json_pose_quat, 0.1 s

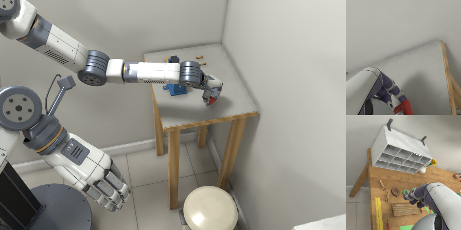R 519 -47 338, 0 0 -100, 100 0 0, 96, tips 15 -12 123, 21 106 124, 4 106 125, -13 107 122, -28 104 102. L 600 546 40, 3 5 -100, -45 -89 -6, 17, tips 15 -24 124, 15 -67 125, 7 -44 68, -9 -40 60, -21 -39 54. Camera 765 -264 886, -25 61 -76, 92 38 1
{"right": {"position": [0.519, -0.047, 0.338], "rotation": [0.000, -0.707, -0.707, 0.000], "gripper": 0.096, "thumb": [0.015, -0.012, 0.123], "index": [0.021, 0.106, 0.124], "middle": [0.004, 0.106, 0.125], "ring": [-0.013, 0.107, 0.122], "little": [-0.028, 0.104, 0.102]}, "left": {"position": [0.600, 0.546, 0.040], "rotation": [0.027, -0.972, 0.232, -0.007], "gripper": 0.017, "thumb": [0.015, -0.024, 0.124], "index": [0.015, -0.067, 0.125], "middle": [0.007, -0.044, 0.068], "ring": [-0.009, -0.040, 0.060], "little": [-0.021, -0.039, 0.054]}}

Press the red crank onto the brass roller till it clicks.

{"right": {"position": [0.519, -0.047, 0.339]}, "left": {"position": [0.589, 0.542, 0.048], "rotation": [0.028, -0.989, 0.146, -0.005], "gripper": 0.002, "thumb": [0.016, -0.041, 0.119], "index": [0.017, -0.050, 0.120], "middle": [0.007, -0.044, 0.065], "ring": [-0.010, -0.040, 0.058], "little": [-0.021, -0.040, 0.053]}}
